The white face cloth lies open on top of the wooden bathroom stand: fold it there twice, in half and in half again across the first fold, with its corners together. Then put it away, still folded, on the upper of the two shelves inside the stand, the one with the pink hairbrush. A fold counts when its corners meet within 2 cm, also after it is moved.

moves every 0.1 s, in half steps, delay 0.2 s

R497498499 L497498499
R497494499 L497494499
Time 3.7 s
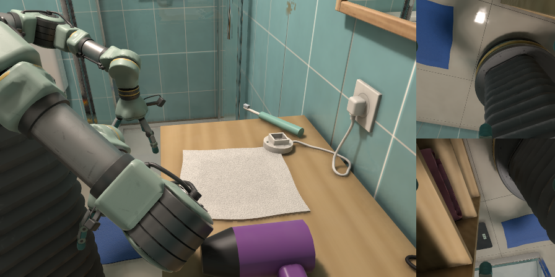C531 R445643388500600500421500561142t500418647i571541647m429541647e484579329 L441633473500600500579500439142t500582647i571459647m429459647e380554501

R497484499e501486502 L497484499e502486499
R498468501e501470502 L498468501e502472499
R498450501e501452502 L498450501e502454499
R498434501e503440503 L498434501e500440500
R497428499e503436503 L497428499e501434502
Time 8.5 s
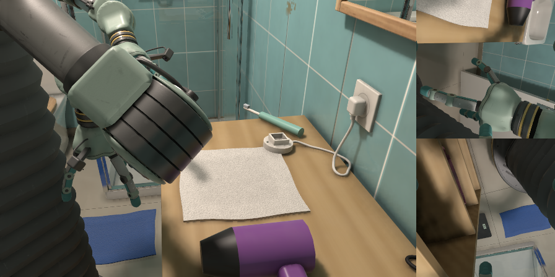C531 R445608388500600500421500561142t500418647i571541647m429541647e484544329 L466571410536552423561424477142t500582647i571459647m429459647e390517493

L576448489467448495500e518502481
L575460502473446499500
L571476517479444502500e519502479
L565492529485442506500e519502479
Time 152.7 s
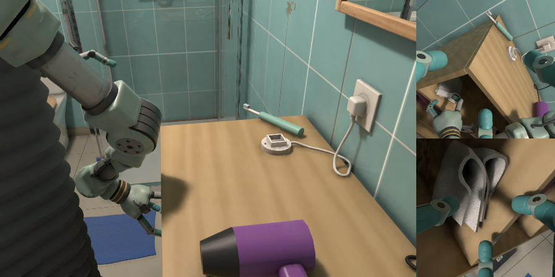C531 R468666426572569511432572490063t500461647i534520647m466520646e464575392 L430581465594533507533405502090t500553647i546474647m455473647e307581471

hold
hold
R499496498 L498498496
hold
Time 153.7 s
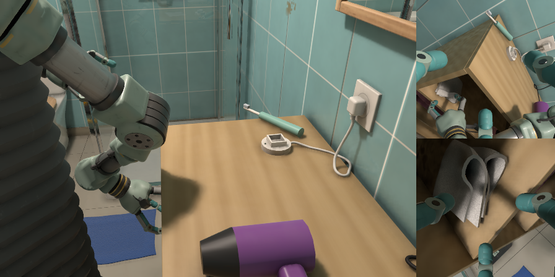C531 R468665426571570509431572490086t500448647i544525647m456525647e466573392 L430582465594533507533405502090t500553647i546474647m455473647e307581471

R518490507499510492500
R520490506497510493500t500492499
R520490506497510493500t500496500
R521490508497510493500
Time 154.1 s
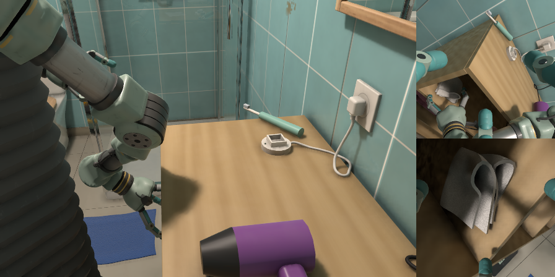C531 R471664427574567505433574493134t500426647i565538647m435538647e465574393 L430582465594533507533405502090t500553647i546474647m455473647e307581471

R521490508499510492500
R520492506499510492500
R522494506499510492500
R524496505
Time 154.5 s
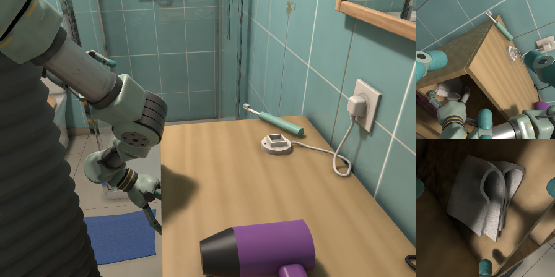C531 R475662428577564500436577496136t500424647i566538647m434538647e464574394 L430582465594533507533405502090t500553647i546474647m455473647e307581471

R526496504499506494500
R528498503499506494500
R528500503
R528500505500506496500
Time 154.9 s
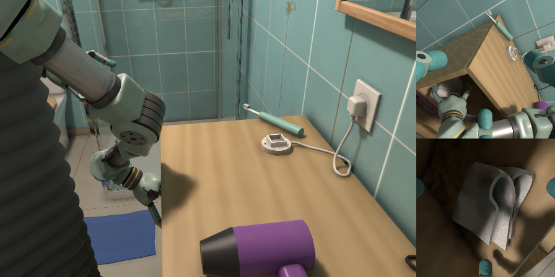C531 R479662429579561496439579498136t500424647i566538647m434538647e463574396 L430582465594533507533405502090t500553647i546474647m455473647e307581471

R527500506500506496500
R524500505
R519500503500504496500
hold
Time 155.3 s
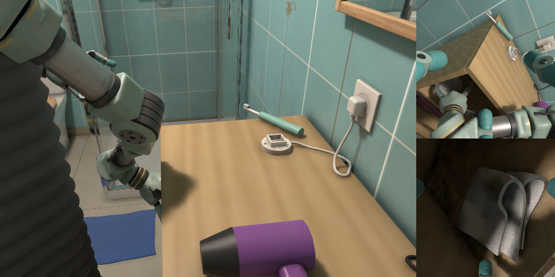C531 R483663430580559494440580499136t500424647i566538647m434538647e462574397 L430582465594533507533405502090t500553647i546474647m455473647e307581471

R506498499
hold
hold
hold
R502502495
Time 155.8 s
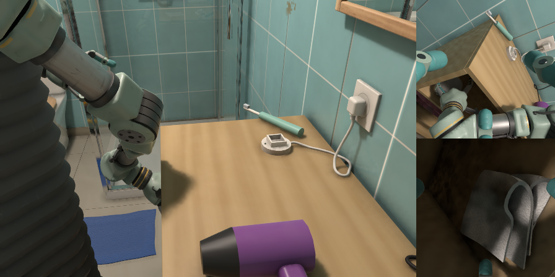C531 R485663430581558493442581500136t500424647i566538647m434538647e462574397 L430582465594533507533405502090t500553647i546474647m455473647e307581471

R505508491503502501500
R505508487
R503506486504502500500
R500504485504498498500
R497502484504494498500
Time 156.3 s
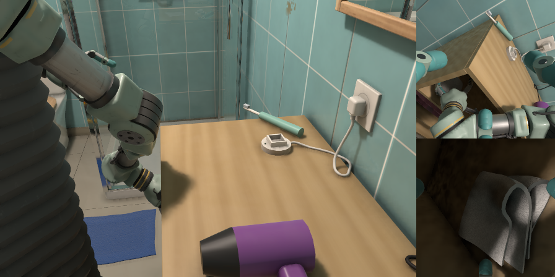C531 R485664429581559493441581501136t500424647i566538647m434538647e462574397 L430582465594533507533405502090t500553647i546474647m455473647e307581471

R497500482502490499500
R497498482500488500500
R500498485501484502500
R504498485503480501500
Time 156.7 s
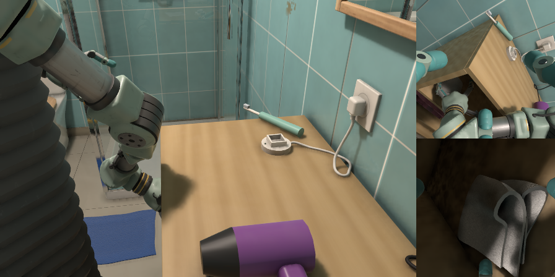C531 R485665427581558497442581500136t500424647i566538647m434538647e463574394 L430582465594533507533405502090t500553647i546474647m455473647e307581471

R509498490503474501500
R513498494502472499500
R514498498500470500500
R512498502500472500500
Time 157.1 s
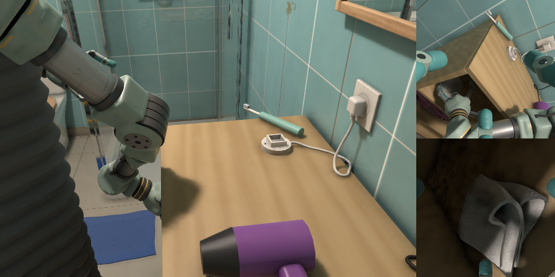C531 R486665425581559509442581493136t500424647i566538647m434538647e467573391 L430582465594533507533405502090t500553647i546474647m455473647e307581471

R509496500
hold
R502496499500496500500
hold
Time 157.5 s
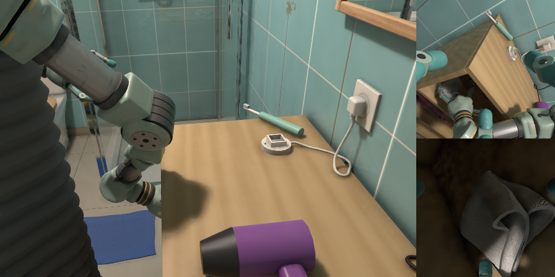C531 R488665426579559517443581487136t500424647i566538647m434538647e470572389 L430582465594533507533405502090t500553647i546474647m455473647e307581471

hold
hold
R497498503t500503501i498499501m503498501
R497500508t500512502i487492503m514492503
R496502511t500505500i497498500m504498500
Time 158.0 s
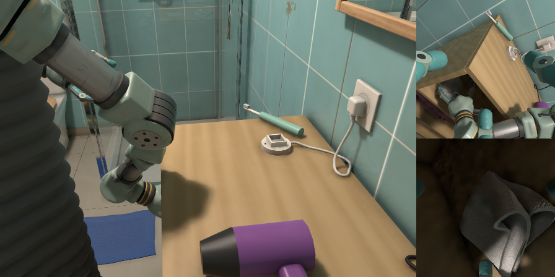C531 R488665426579559517443581486135t500425647i565538647m435538647e470572389 L430582465594533507533405502090t500553647i546474647m455473647e307581471

R495502509m501499499
R495500509500498500500t500498498i502501498m499501498
R494500507t500501499i499500499m502499499
R496500506500496500500t500504499i498499499
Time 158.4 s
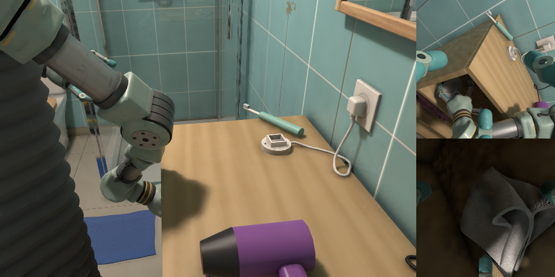C531 R487665428579559517443581486123t500430647i561535647m440534647e469572390 L430582465594533507533405502090t500553647i546474647m455473647e307581471

R496500506t500505500i497498499m503498500
R496500506i497498500
R497500503499498498500t500505501i492496501m508495501e495506498
R499498503t500514501i481489501m520489500e496506495
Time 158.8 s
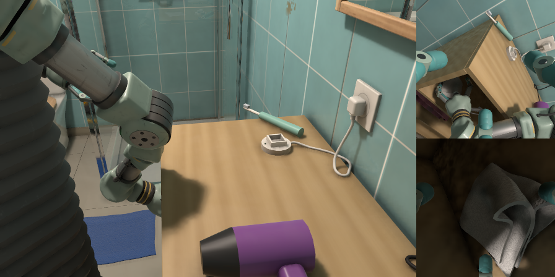C531 R487666429579559519443581485114t500435647i557533647m444532647e468572391 L430582465594533507533405502090t500553647i546474647m455473647e307581471

Rt500501500i496498500m503498500
R500496500500500500500t500495499i506503499m493504499
hold
hold
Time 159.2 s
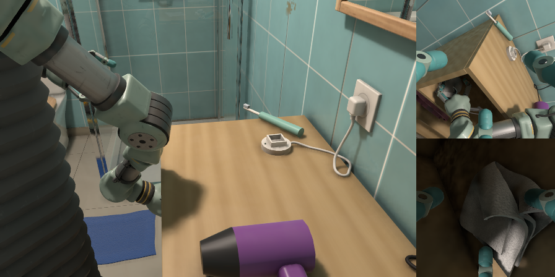C531 R487666429579558519444581485101t500439647i550529647m451528647e468573390 L430582465594533507533405502090t500553647i546474647m455473647e307581471

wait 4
R499498498
R499496494500502500500
R499496487500506500500
R494496485501518497500
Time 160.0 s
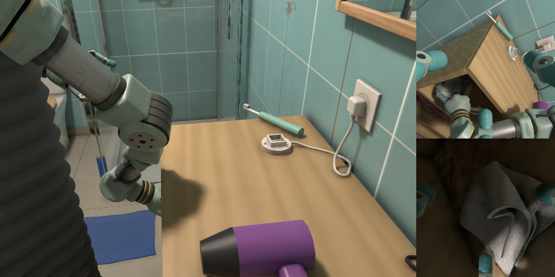C531 R487666429579559519443581485112t500436646i556532647m445532646e468573390 L430582465594533507533405502090t500553647i546474647m455473647e307581471

R484498489500528496500
R476498495502538495500
R472498501499542494500
R476498510499534494500
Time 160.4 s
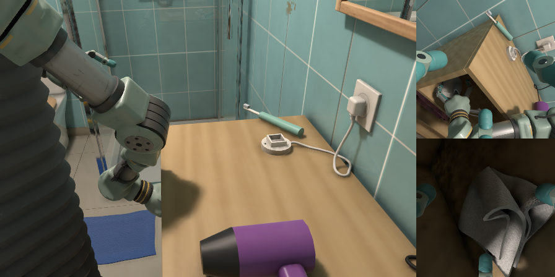C531 R485666427581557509443582492112t500436646i556532647m445532646e465575390 L430582465594533507533406502090t500553647i546474647m455473647e307581471

R482500514497524493500
R490504517495512493500
R493510514495504493500
R496514511
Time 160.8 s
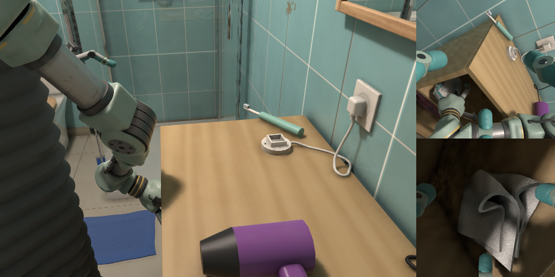C531 R482666429584554496446584499112t500436646i556532647m445532646e457578395 L429582465594533507533405502090t500553647i546474647m455473647e307581471

R500514504
R500508500499498498500
hold
hold
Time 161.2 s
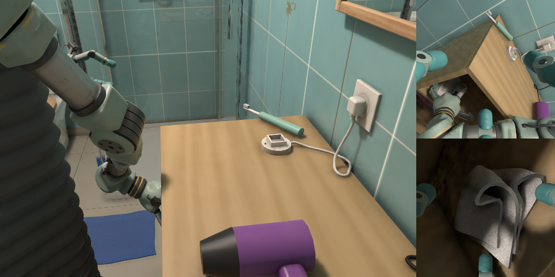C531 R482668430585552495447585498112t500436646i556532647m445532646e451580397 L429582465594533507533405502090t500553647i546474647m455473647e307581471

hold
R502500499501492502500t500503500i497499500m502499500
R506502499501482502500
R511500500501474502500t500503500
R513500499502470499500i499499500m501499500
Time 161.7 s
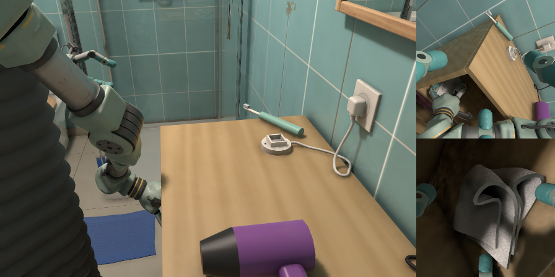C531 R482669430585553497447585497110t500437646i555531647m446532646e452580397 L429582465594533507533405502090t500553647i546474647m455473647e307581471

R513498499502472499500
R511498500500474500500
R511496500500478500500e524488496
R506496499500482500500t500503500i496498500m504498500
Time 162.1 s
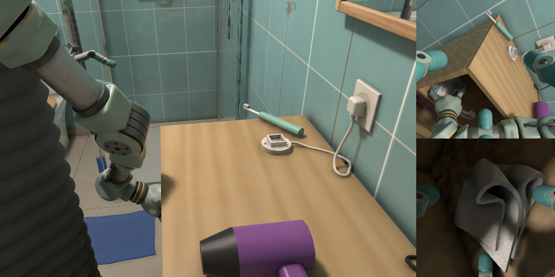C531 R484669431585553510448585490106t500439646i553531646m447531646e457579394 L430582465594533507533405502090t500553647i546474647m455473647e307581471

R503498501500486500500i494497501m507496501
R500500504t500513501i482490500m518490500
R499500507497494499500t500503500i497498500m503498500
R500500509497496499500i499499500m501500500
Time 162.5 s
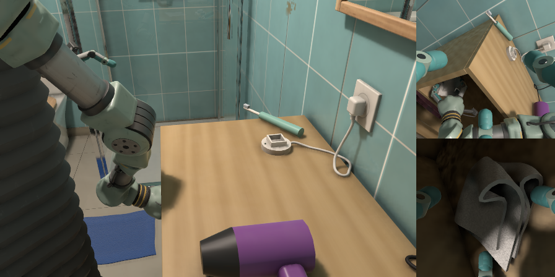C531 R485669431583553518449585484097t500442646i549529647m452528647e459577393 L430582465594533507533405502090t500553647i546474647m455473647e307581471

R497500508497496499500t500498500
R497500508497496499500t500502500
R495500504497496499500t500501500i498499499m503498499
Rt500507500i489494499m511494499
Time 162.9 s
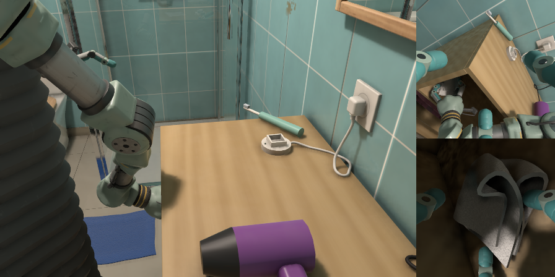C531 R485669433583553519450585482089t500445647i545526647m456526647e458577394 L430582465594533507533405502090t500553647i546474647m455473647e307581471

Rt500503500i497498500m503498500
Rt500501500i503502500m496502500
Rt500498500
hold
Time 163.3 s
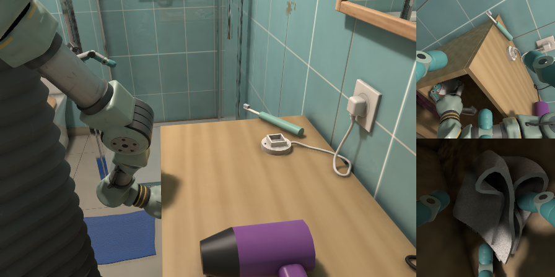C531 R485670433583553520451585480077t500450647i540523647m461523646e458578395 L430582465594533507533405502090t500553647i546474647m455473647e307581471

Rm498501500
hold
R500498500i499500500m501500500
R499498503t500505500i493496500m507496500
R497498503498500501500t500503500i497498500m503498500
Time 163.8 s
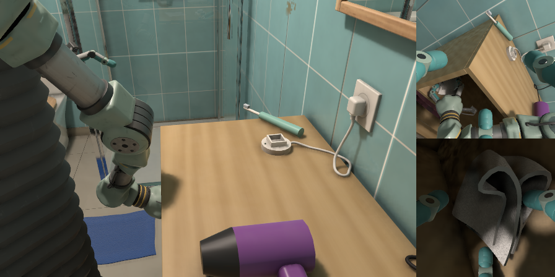C531 R485670433583553520451585480086t500449647i544526646m456525646e458578395 L430582465594533507533405502090t500553647i546474647m455473647e307581471

R495498504497500499500t500507499i492495499m508495499
R496500506496500500500t500517497i481489496m519489496
R496500506495500498500t500503500i497498500m503498500
R496500506i504502501m495503501
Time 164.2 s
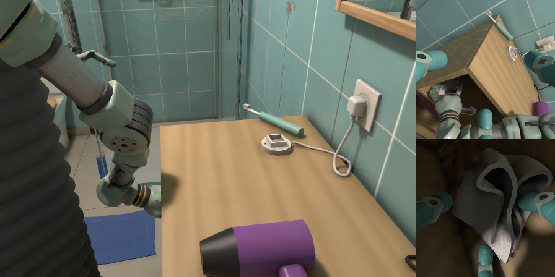C531 R484670434583553519451585479063t500459646i534520645m467519645e457578395 L430582465594533507533405502090t500553647i546474647m455473647e307581471

hold
hold
hold
hold
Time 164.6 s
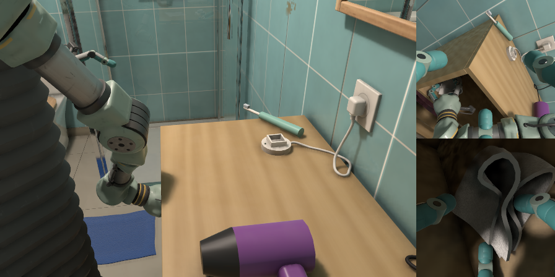C531 R484670435583553518451585478071t500456646i538522646m462522646e456578396 L430582465594533507533405502090t500553647i546474647m455473647e307581471

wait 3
R498498496503506503500t500498500i502501500m499501500
R496498495509512507500t500496500i503502500m497502500
R491496493510520509500t500497500i503502500
R483494492509522511500t500501500i500500501m500500501
R478490494503524512500t500502500i499500500m501499500
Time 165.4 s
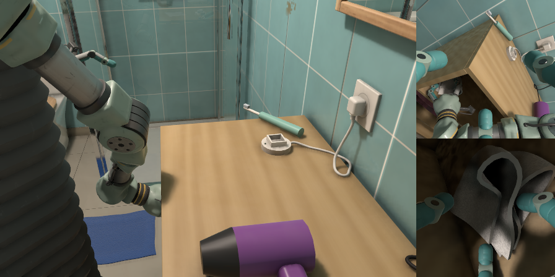C531 R483670435583554516448584483077t500453646i540523646m460523646e456578396 L430582465594533507533405502090t500553647i546474647m455473647e307581471

R475488498499522513500t500504500i496498500m504498500
R476488504493518514500t500505500i496497500m504497500
R480488509488514512500t500505500i496497500m504497500
R484490513482510510500t500505500i496497500m504498500
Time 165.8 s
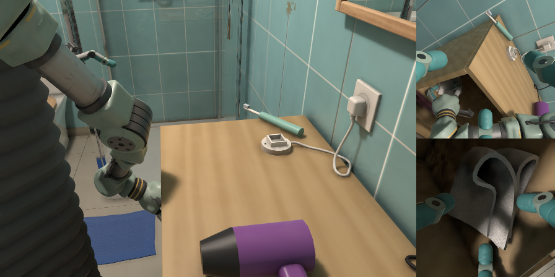C531 R480669434580559506441580490070t500457647i537522647m463522647e457577397 L430582465594533507533405502090t500553647i546474647m455473647e307581471

R488492514480506509500t500505500i495498500m504498500
R493494509483502507500t500505500i495498500m504498500
Rt500503499i496498499m504498499
Rt500512497i485491496m515491496
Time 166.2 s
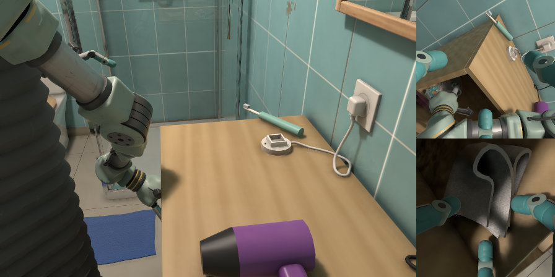C531 R478669436577564497437576485058t500464647i532519647m467519647e456576400 L430582465594533507533405502090t500553647i546474647m455473647e307581471

R500496500t500503499i497498499m503498499
Rt500497501i503502501m498501501
Rt500494502i507504502
hold
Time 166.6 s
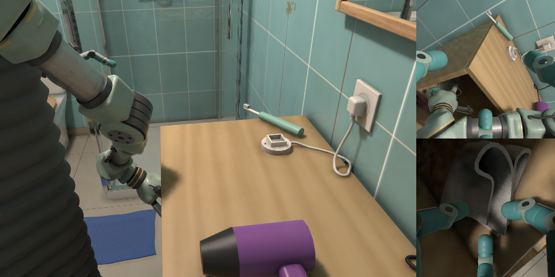C531 R478668436576564496436575484046t500468645i526515645m473515645e456576401 L430582465594533507533405502090t500553647i546474647m455473647e307581471

hold
R501496497502498499500t500492500i508504500m492505500
R502496495503496497500t500483500i515508500m485509500
R505494491505496496500t500477500i520512500m479512500
R505494491505496496500t500475500i523513500m477513500
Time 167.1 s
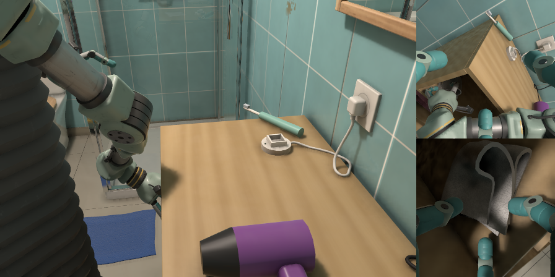C531 R478668436576564497436575484062t500460647i534519647m466519646e456576400 L429582465594533507533405502090t500553647i546474647m455473647e307581471

R505494491506496498500t500477500i523514500m477513500
R503494492506496498500t500482500i517510500m484510500
R503494492i509505499m490506499
R503496492504496498500m493506498
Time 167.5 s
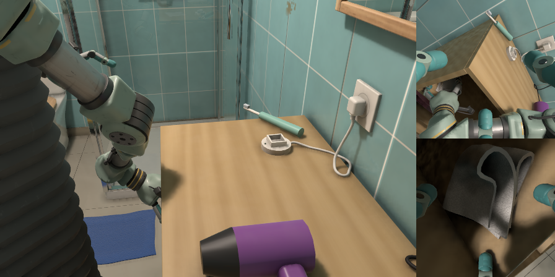C531 R479668435578563500438577484124t500429647i562536647m440533648e458576398 L429582465594533507533405502090t500553647i546474647m455473647e307581471

R503496492m494506498
R503496492503496497500m494506498
R503494492m495506498
R503496492501496497500
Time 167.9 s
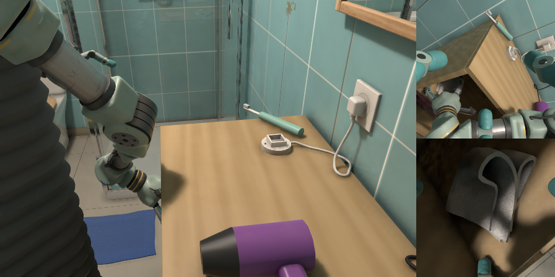C531 R479667434578562503439578485138t500422647i567539647m434537647e459576397 L430582465594533507533405502090t500553647i546474647m455473647e307581471

R505494491m498505498
R506496493499496498500e503496503
R506494493500498496500m500503499e503496503
R506494493500498496500m502502500
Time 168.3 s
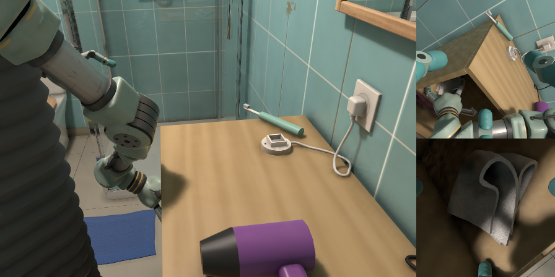C531 R480667433579561505440579484141t500422647i567539647m430540646e461575396 L430582465594533507533405502090t500553647i546474647m455473647e307581471

R506494493500498496500m503501501
R506494493m503499501
R508494492498498496500
R508494492m502497501
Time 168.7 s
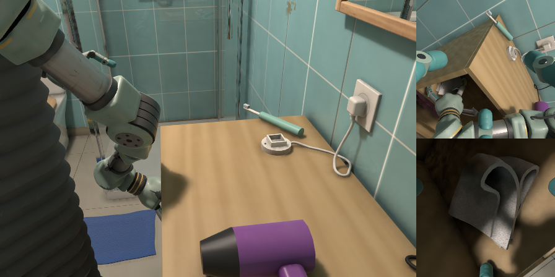C531 R481666433580560506442580484141t500422647i567539647m431542645e461575396 L429582465594533507533405502090t500553647i546474647m455473647e307581471

R506494493498498496500
R506496493501498497500
R504496494501498497500
R506496493501498497500
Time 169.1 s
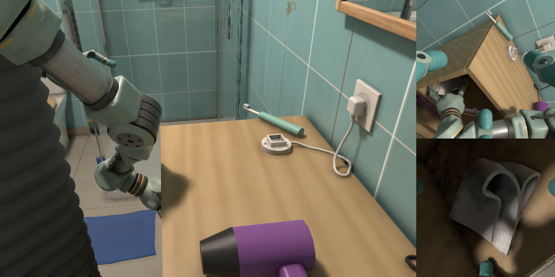C531 R482665432581558506443581483139t500422647i567539647m433539646e462575395 L430582465594533507533405502090t500553647i546474647m455473647e307581471

R506494493499496498500
R508494492498496496500
R508494494498494496500
R508496494
